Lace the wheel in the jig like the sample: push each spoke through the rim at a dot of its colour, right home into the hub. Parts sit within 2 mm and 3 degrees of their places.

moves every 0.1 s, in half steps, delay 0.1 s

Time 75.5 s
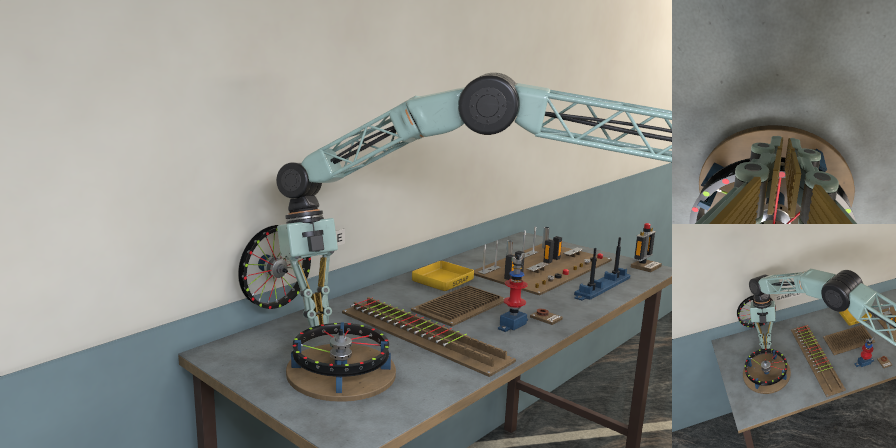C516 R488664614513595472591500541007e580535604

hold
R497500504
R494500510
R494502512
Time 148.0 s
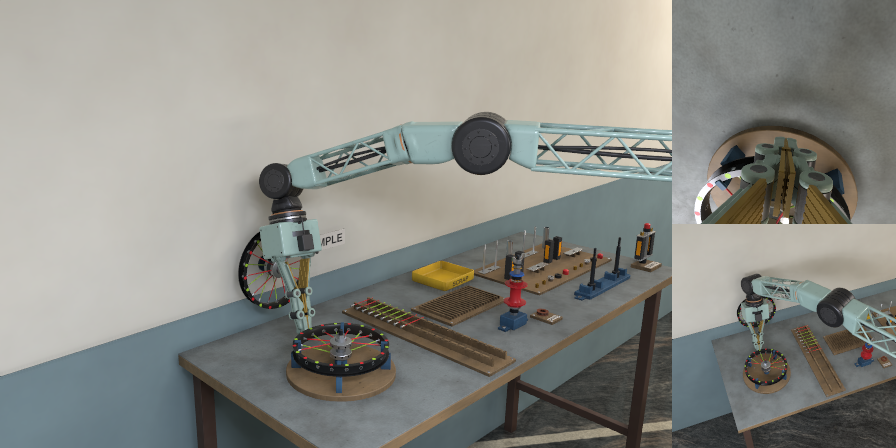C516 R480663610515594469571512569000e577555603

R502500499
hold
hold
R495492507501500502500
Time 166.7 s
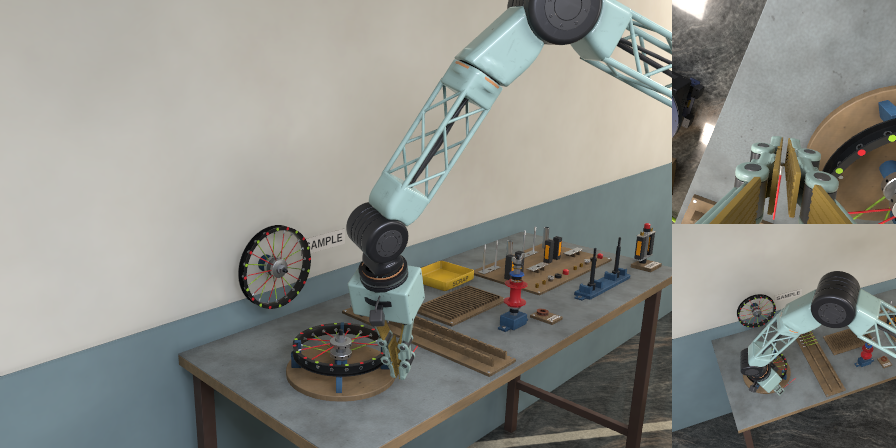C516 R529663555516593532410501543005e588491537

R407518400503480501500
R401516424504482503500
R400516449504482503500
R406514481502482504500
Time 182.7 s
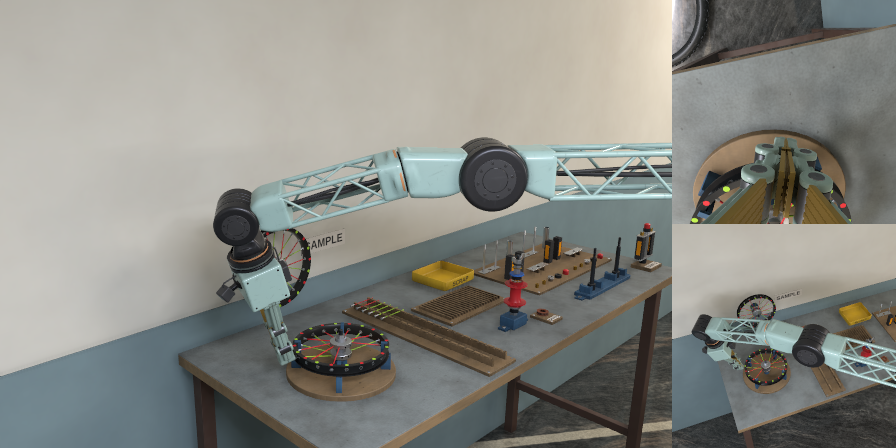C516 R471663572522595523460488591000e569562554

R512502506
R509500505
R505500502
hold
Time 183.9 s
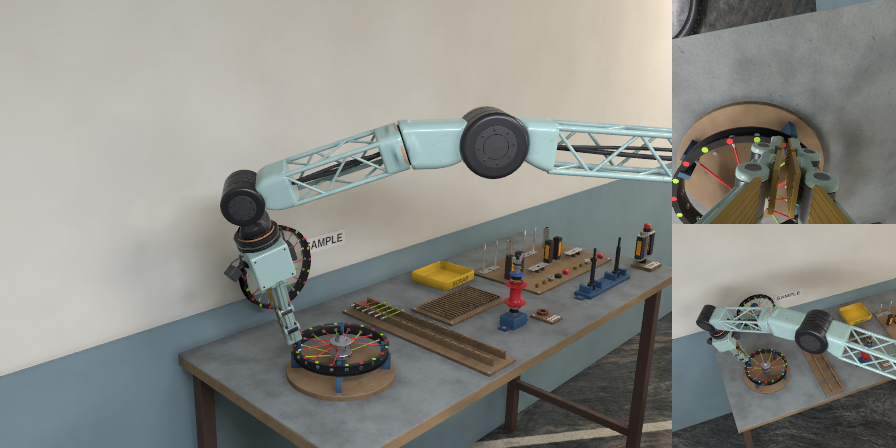C516 R475654584523594525456487589010e570548559

R578470611503488488500
R586484609503486488500
R589498610503486488500
R590514608502488486500
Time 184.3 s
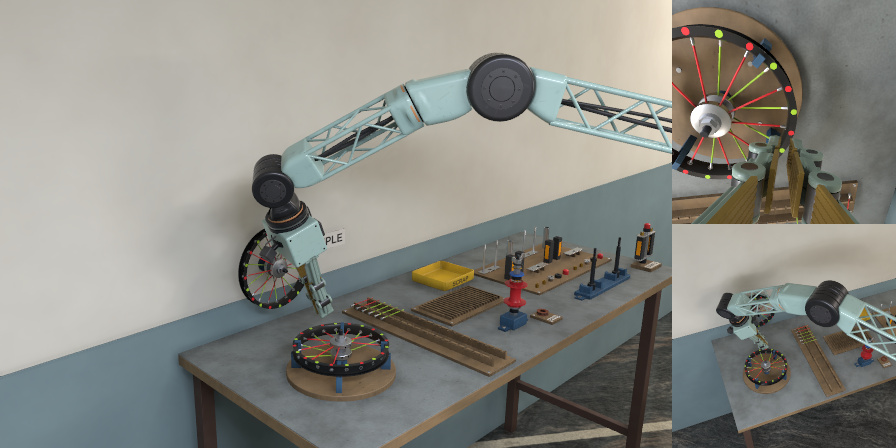C516 R493649608528592529447489584010e575524570

R588530604502488486500
R582548591501486484500
R572558576499484485500
R558562561500486487500
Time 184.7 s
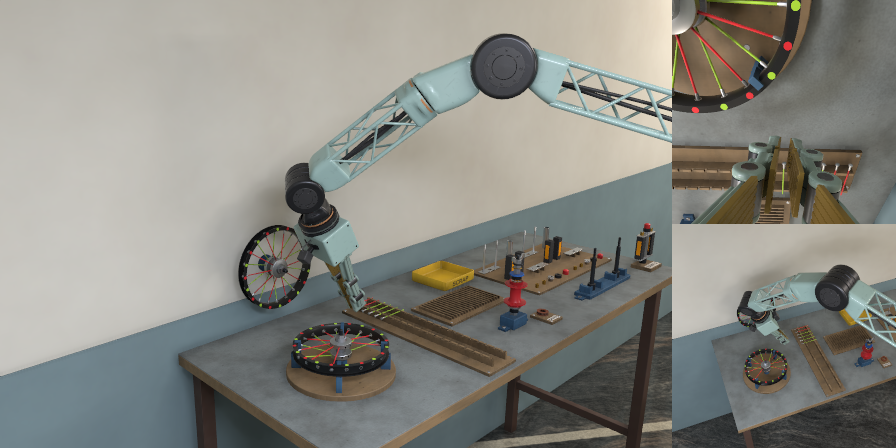C516 R511656629533589532438495578010e579515582

R548554548501490488500
R532542534501494493500
R521532521500496496500
R509514509
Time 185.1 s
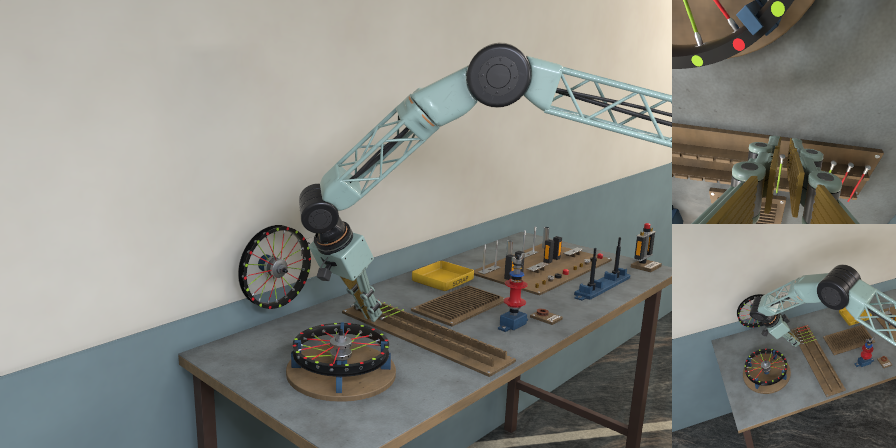C516 R520667639537587534432500574010e579520589

R502504504
R500500500
hold
hold
R501510502
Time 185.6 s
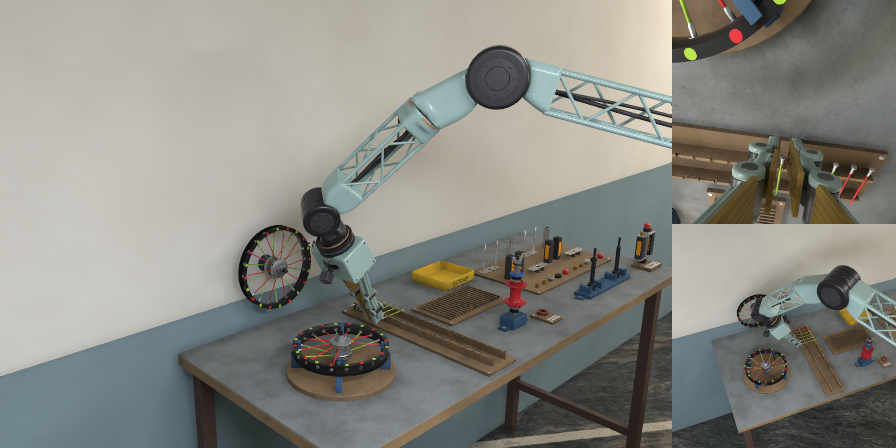C516 R521669639537586534432500573010e579521590

R504520503
R506522504
R506518504
R505512506
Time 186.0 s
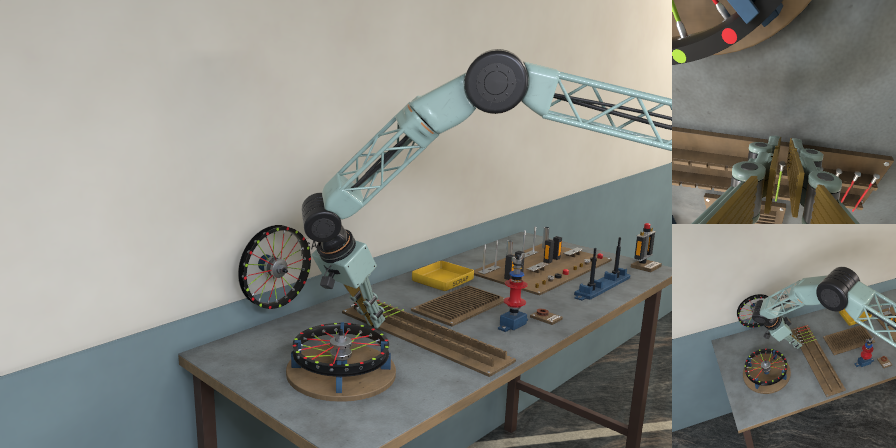C516 R522672640537586534432500574010e579523590

R506506508
hold
R504498503
hold
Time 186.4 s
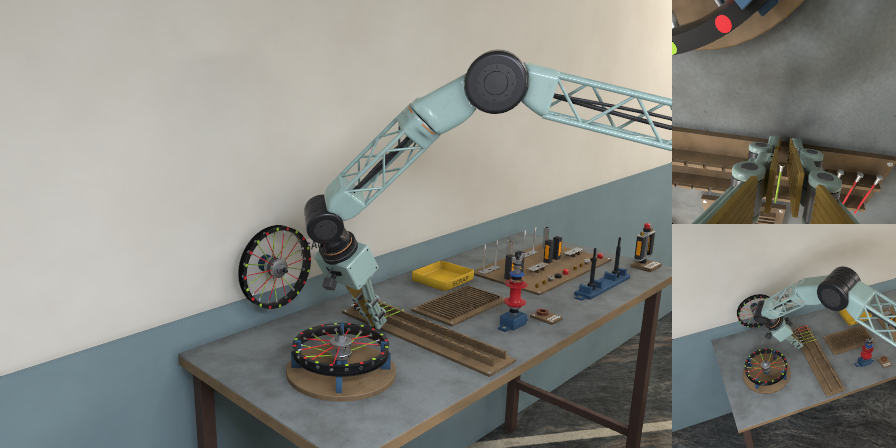C516 R523673641537587534432500573010e579523591

hold
R500500500500500500490
hold
hold
hold
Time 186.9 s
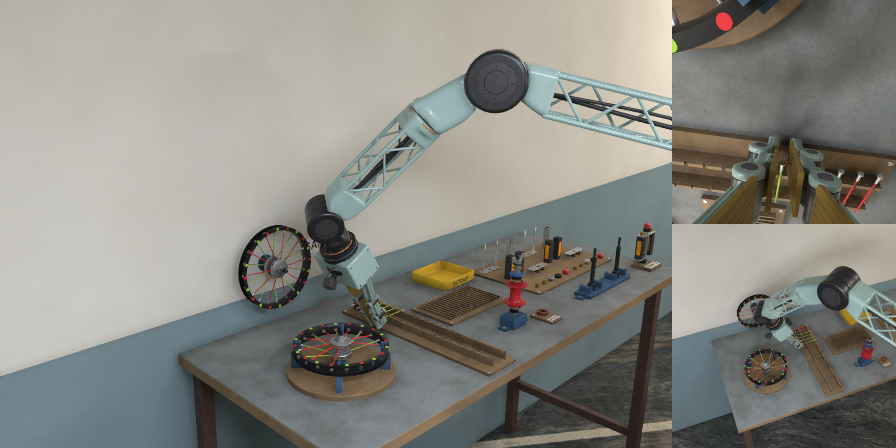C516 R523673641537587534432500573009e579523591

hold
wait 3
R495498494
R488494488
R479478479
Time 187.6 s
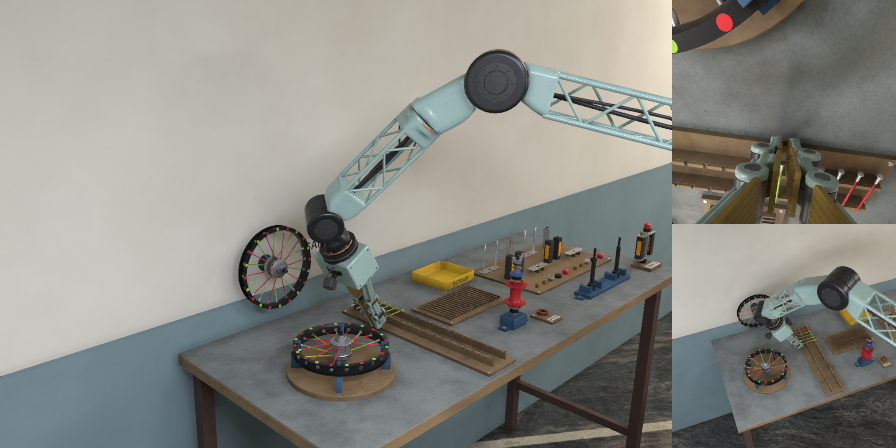C516 R523673641537587534432500573005e579523591

R477466471500498500500
R496460446
R524468422499496503500
R543472401499494503500
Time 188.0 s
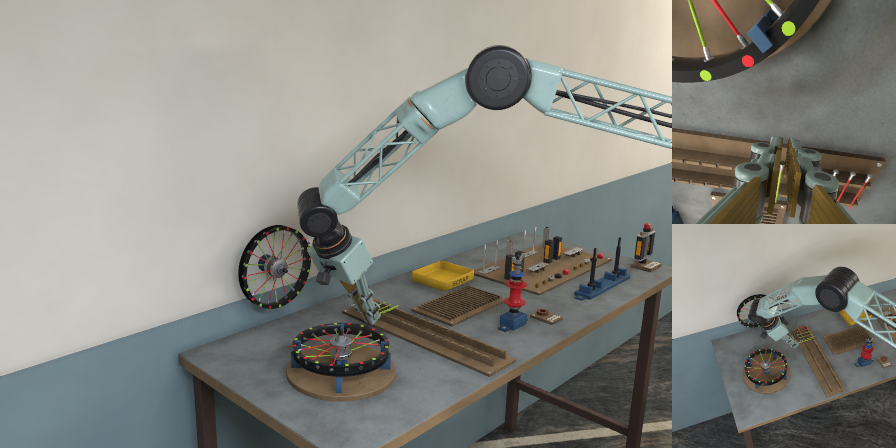C516 R520667634536587534432500573005e579519586

R554474387498494501500
R557480379496496500500
R555484374495496498500
R545488372495496498500
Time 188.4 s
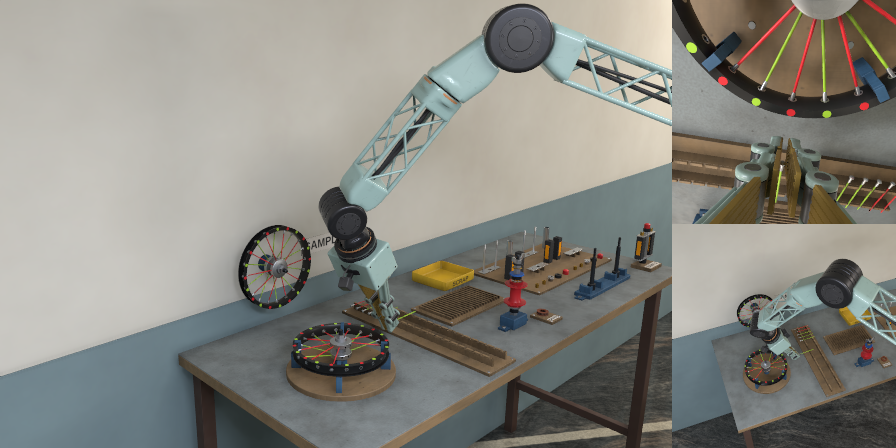C516 R530662610531588537427497569005e583500571

R531492367495496498500
R511494366493496499500
R491498367493494499500
R464500371493494499500
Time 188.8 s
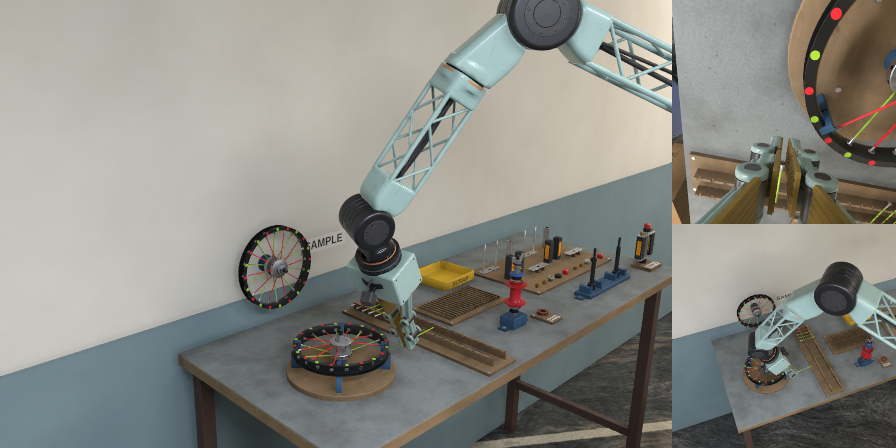C516 R537660582528589537424497565005e586492552

R441500378494494501500
R422502384495494503500
R410504392493494503500
R399502400494492505500
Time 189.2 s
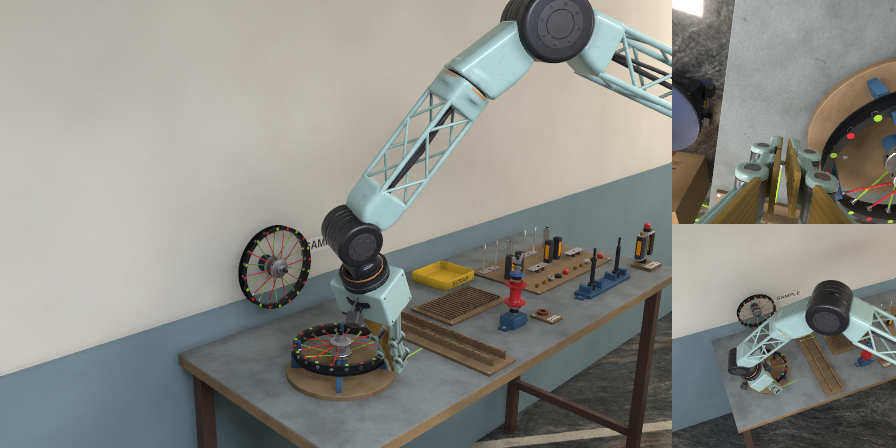C516 R526659555527590536421499561005e585498536

R393504412494490505500
R389504427494490505500
R388504447495490507500
R390506471495490507500
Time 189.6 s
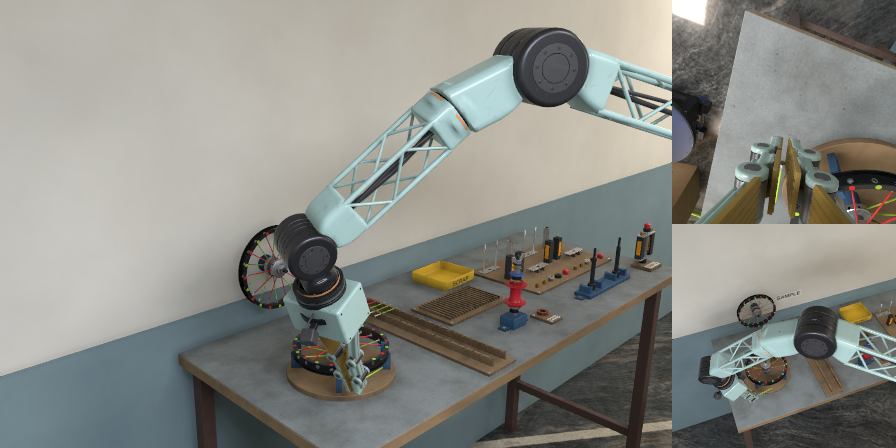C516 R504659536524591534417501556005e580515526

R395506495495490507500
R409506519495492507500
R426504536496492506500
R448502539498494505500
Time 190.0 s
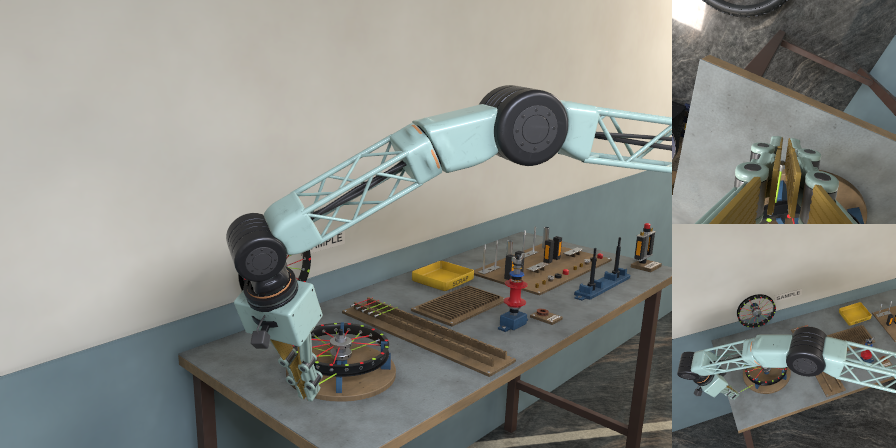C516 R483660533521592532414501552005e574538526

R466502532
R485502519
hold
hold
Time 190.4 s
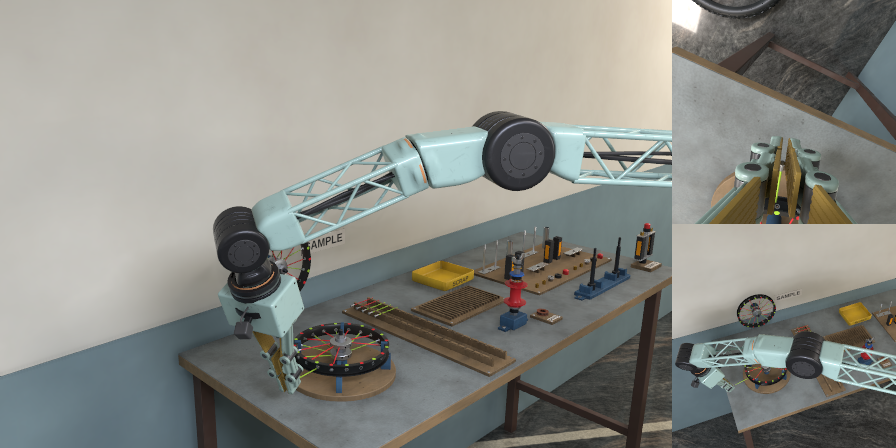C516 R475660540518593531413501550005e572547530

R498500501
hold
hold
R501500502
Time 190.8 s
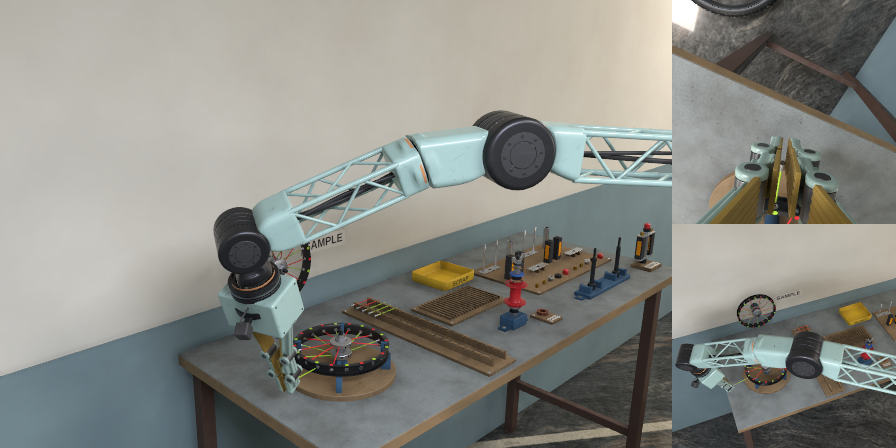C516 R475660540518593532413500549005e572547530

R503500505
R504500509
R507502514
R510502522
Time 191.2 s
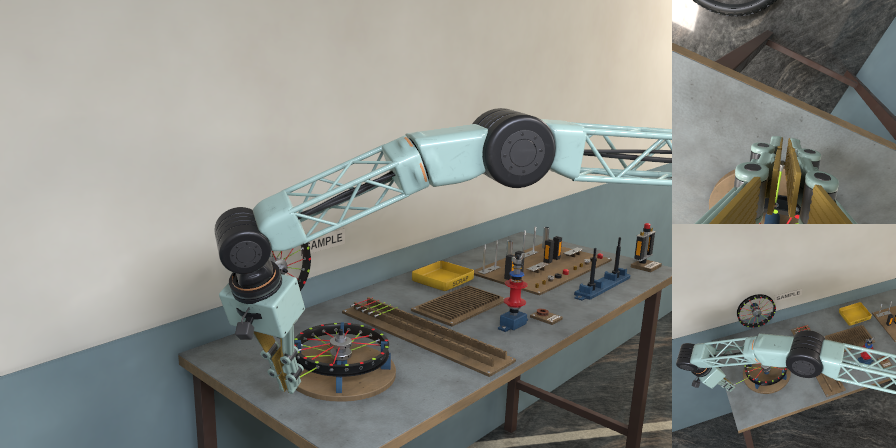C516 R476660541518593532413500549005e572546531

R515504526
R518504533
R520506537
R521504539
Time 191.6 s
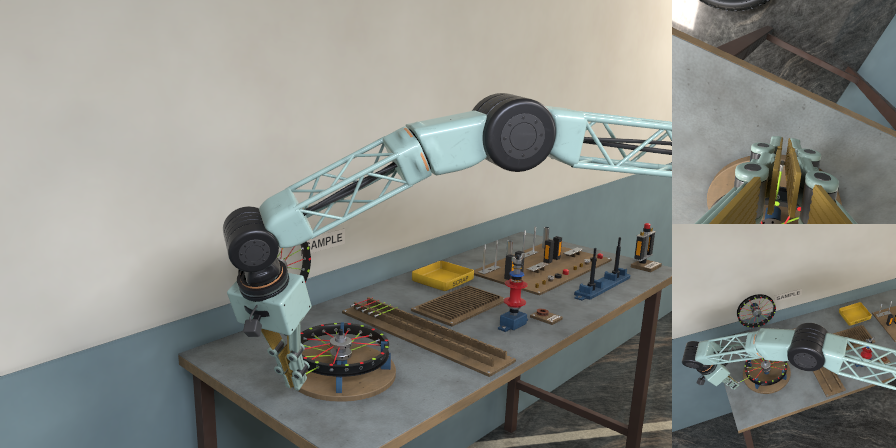C516 R479661547518593532413500549005e573539534

R522506536
R518504533
R516504528
R512504521
